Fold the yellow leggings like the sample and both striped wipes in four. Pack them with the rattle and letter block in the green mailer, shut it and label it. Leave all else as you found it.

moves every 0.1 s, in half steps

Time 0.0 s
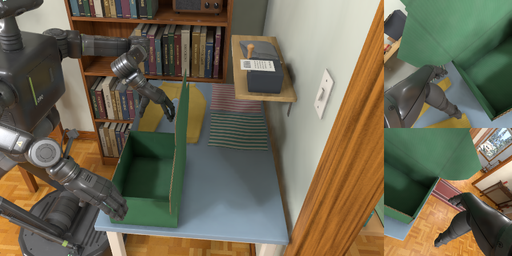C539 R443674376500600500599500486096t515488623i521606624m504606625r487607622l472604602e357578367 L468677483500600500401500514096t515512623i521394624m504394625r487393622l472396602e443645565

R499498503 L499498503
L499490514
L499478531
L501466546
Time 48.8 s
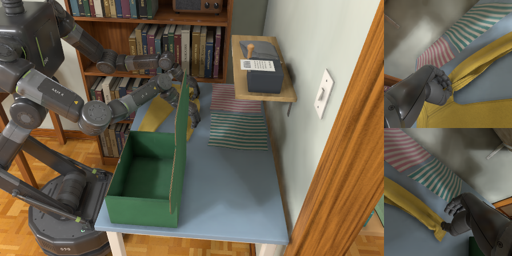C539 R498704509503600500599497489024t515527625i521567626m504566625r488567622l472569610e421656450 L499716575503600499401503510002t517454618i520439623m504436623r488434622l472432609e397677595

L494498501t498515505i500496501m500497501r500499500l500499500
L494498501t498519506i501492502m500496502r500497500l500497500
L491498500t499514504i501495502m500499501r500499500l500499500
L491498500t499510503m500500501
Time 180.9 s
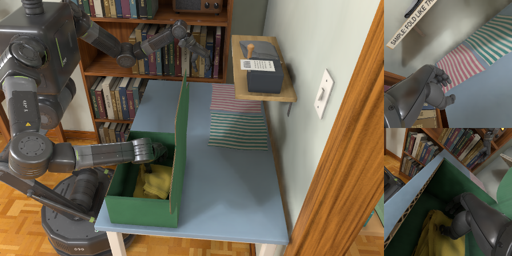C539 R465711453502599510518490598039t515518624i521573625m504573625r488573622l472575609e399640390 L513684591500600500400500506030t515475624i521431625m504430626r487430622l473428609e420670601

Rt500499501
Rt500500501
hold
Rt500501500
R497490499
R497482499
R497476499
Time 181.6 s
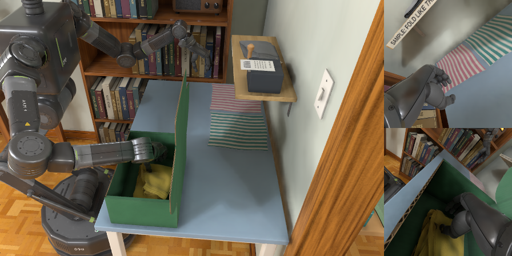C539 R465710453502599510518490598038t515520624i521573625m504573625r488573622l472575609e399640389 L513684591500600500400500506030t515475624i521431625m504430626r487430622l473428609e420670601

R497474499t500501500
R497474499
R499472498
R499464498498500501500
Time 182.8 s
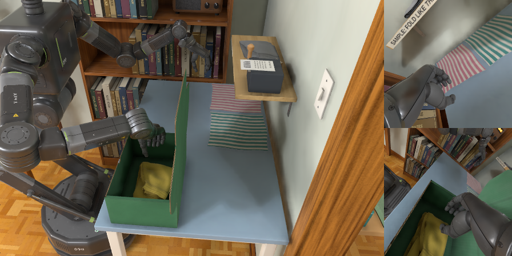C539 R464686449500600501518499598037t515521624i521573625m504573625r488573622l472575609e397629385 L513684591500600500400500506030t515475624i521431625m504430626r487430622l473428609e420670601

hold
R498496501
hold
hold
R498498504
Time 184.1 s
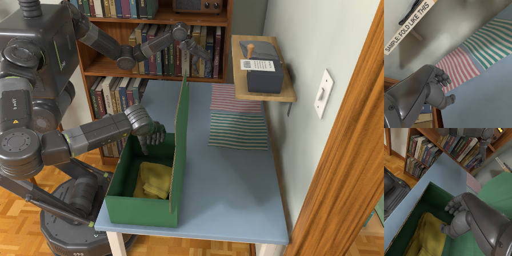C539 R464684449500600500518500598037t515521624i521573625m504573625r488573622l472575609e401630380 L514684583500600500400500506030t515475624i521431625m504430626r487430622l473428609e421670594

R493498536 B502485500
R493496536 B502484500
R492498534 B502484499
R494498533 B502484499
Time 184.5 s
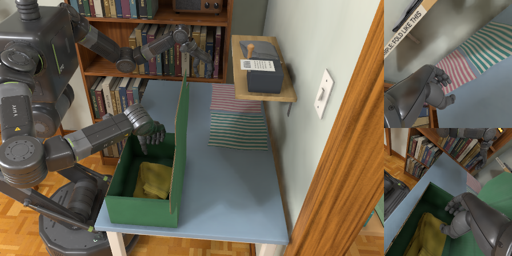C539 R464684449500600500518500598037t515521624i521573625m504573625r488573622l472575609e404631375 L515684577500600500400500506030t515475624i521431625m504430626r487430622l473428609e422670587

R494498533 B502485500
R493496532 B502486500
R495496531 B502488500
R494498526 B502489500
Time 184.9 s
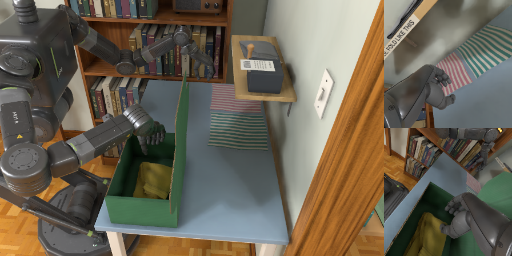C539 R464684449500600500518500598037t515521624i521573625m504573625r488573622l472575609e408633371 L516684571500600500400500506030t515475624i521431625m504430626r487430622l473428609e423670581

R495498524 B502490500
R495498519 B501492500
R496498514 B501494500
R496498509
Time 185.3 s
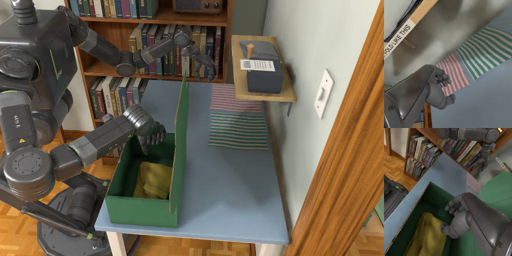C539 R464684449500600500518500598037t515521624i521573625m504573625r488573622l472575609e410634368 L516684567500600500400500506030t515475624i521431625m504430626r487430622l473428609e423670578

Re502494499
hold
hold
hold
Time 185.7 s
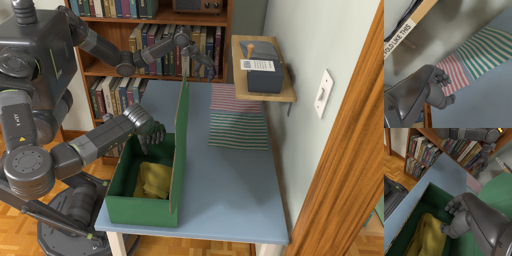C539 R464684449500600500518500598037t515521624i521573625m504573625r488573622l472575609e411633368 L516684568500600500400500506030t515475624i521431625m504430626r487430622l473428609e423670578

hold
hold
hold
L499498498500502500500l500499500
L498504485505514497500t500506501i500494500m500494500r500494500l500494500
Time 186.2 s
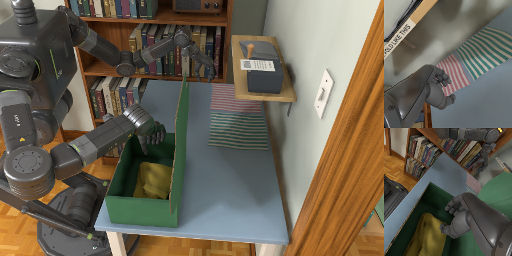C539 R464684449500600500518500598037t515521624i521573625m504573625r488573622l472575609e410633368 L516684567500600500400500506030t515475624i521431625m504430626r487430622l473428609e423670578

L499508470509526495500t500512501i500488500m500489500r500489500l500488500
L499512462512532493500t500516500i500484500m500485500r500486500l500484500
L500512461511534491500t500518500i500483500m500483500r500484500l500487499
L500514459511534491500t500518500i500483500m500483500r500483500l500489497
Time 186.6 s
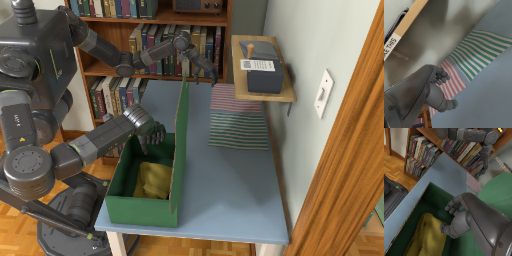C539 R464684449500600500518500598037t515521624i521573625m504573625r488573622l472575609e411633368 L517686561505600507403503526063t515492625i521413626m504414626r487414622l472411609e423671577

L500512461511534491500t500518499i500485500m500483500r500482500l500488495
L500512461512534493500t500514498i500490499m500485499r500485500l500489495
L499514462512534493500i500492498m500491499l499490495
L500512461511534491500
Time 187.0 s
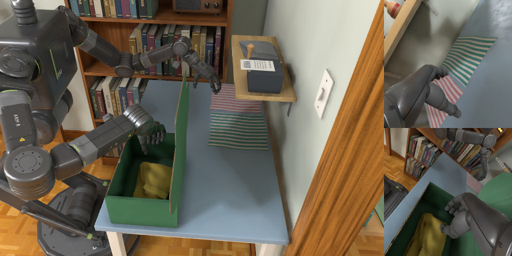C539 R464684449500600500518500598037t515521624i521573625m504573625r488573622l472575609e411633368 L518689554511599513411504545096t515510624i521399626m504396625r487395622l472399604e422671577

L498514460511536491500
L500512461511536491500i500497499
L500512463512534493500
L500512463512534493500
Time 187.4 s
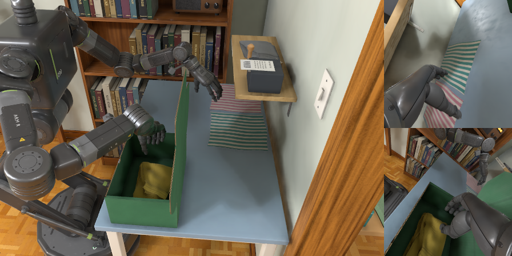C539 R464684449500600500518500598037t515521624i521573625m504573625r488573622l472575609e411633368 L518692546521596518427504568096t515512623i521395625m504394625r487393622l472396602e423671577

L499512462511534491500
L500514461511534491500
L500514461511534491500
L506518467507534492500
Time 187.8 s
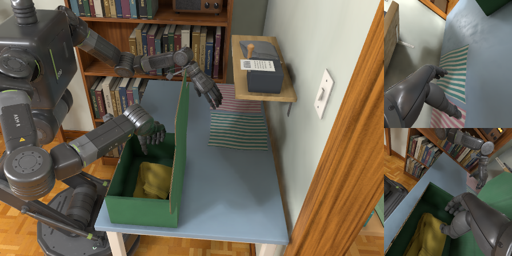C539 R464684449500600500518500598037t515521624i521573625m504573625r488573622l472575609e411633368 L519695538531593520445501583096t515512623i521395624m504394625r487393622l472396602e424671575

L509524472502532492500
L513528474500532493500
L513530474500532491500
L516528475500532491500
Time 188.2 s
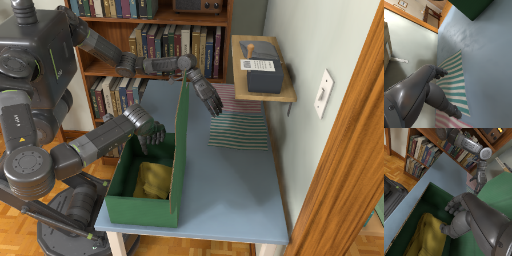C539 R464684449500600500518500598037t515521624i521573625m504573625r488573622l472575609e411633368 L522700532539591513465502594096t515512623i521395624m504394625r487393622l472396602e426670574

L513528474500532491500
L513526474500532491500
L513528474500532491500
L516528475500532491500
